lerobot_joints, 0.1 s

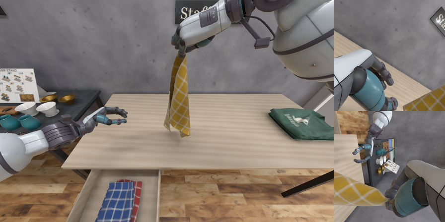R joints 103 49 -47 121 89 -65 -51, 652 -59 1363, 77 21 -60, -26 97 0, 0, tips 18 56 151, 31 64 155, 3 60 154. L joints 48 81 -46 125 34 -4 117, 622 229 1058, 19 -93 -32, -98 -21 1, 30, tips 21 -33 153, 30 -83 154, 6 -83 155. Torso joints 484. Base. Head 0 40. Camera 198 0 1458, 77 0 -64, 0 -100 0
{"right_j1.pos": 103.1, "right_j2.pos": 48.5, "right_j3.pos": -46.8, "right_j4.pos": 121.2, "right_j5.pos": 88.7, "right_j6.pos": -64.6, "right_j7.pos": -50.6, "right_grip.pos": 0, "right_thumb_x.pos": 18.4, "right_thumb_y.pos": 55.5, "right_thumb_z.pos": 151.4, "right_index_x.pos": 30.7, "right_index_y.pos": 64.3, "right_index_z.pos": 155.5, "right_middle_x.pos": 3.3, "right_middle_y.pos": 60.3, "right_middle_z.pos": 154.2, "left_j1.pos": 47.9, "left_j2.pos": 81.2, "left_j3.pos": -46.3, "left_j4.pos": 125.0, "left_j5.pos": 33.7, "left_j6.pos": -4.0, "left_j7.pos": 117.2, "left_grip.pos": 25, "left_thumb_x.pos": 21.4, "left_thumb_y.pos": -32.7, "left_thumb_z.pos": 153.1, "left_index_x.pos": 30.0, "left_index_y.pos": -83.0, "left_index_z.pos": 154.5, "left_middle_x.pos": 5.8, "left_middle_y.pos": -83.2, "left_middle_z.pos": 154.7, "t1.pos": 484.2, "forward.pos": 0.0, "left.pos": 0.0, "turn_left.pos": 0.0, "pan.pos": 0.0, "tilt.pos": 40.1}

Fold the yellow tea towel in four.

{"right_j1.pos": 103.0, "right_j2.pos": 48.6, "right_j3.pos": -46.8, "right_j4.pos": 121.4, "right_j5.pos": 88.4, "right_j6.pos": -64.3, "right_j7.pos": -50.7, "right_grip.pos": 0, "right_thumb_x.pos": 26.6, "right_thumb_y.pos": 88.9, "right_thumb_z.pos": 134.1, "right_index_x.pos": 27.4, "right_index_y.pos": 34.0, "right_index_z.pos": 140.6, "right_middle_x.pos": 7.6, "right_middle_y.pos": 47.3, "right_middle_z.pos": 146.7, "left_j1.pos": 47.9, "left_j2.pos": 81.2, "left_j3.pos": -46.3, "left_j4.pos": 125.0, "left_j5.pos": 33.7, "left_j6.pos": -3.9, "left_j7.pos": 117.2, "left_grip.pos": 25, "left_thumb_x.pos": 21.2, "left_thumb_y.pos": -32.6, "left_thumb_z.pos": 153.3, "left_index_x.pos": 30.0, "left_index_y.pos": -83.1, "left_index_z.pos": 154.5, "left_middle_x.pos": 5.8, "left_middle_y.pos": -83.4, "left_middle_z.pos": 154.8, "t1.pos": 484.2, "forward.pos": 0.1, "left.pos": 0.0, "turn_left.pos": 0.0, "pan.pos": 0.1, "tilt.pos": 40.1}
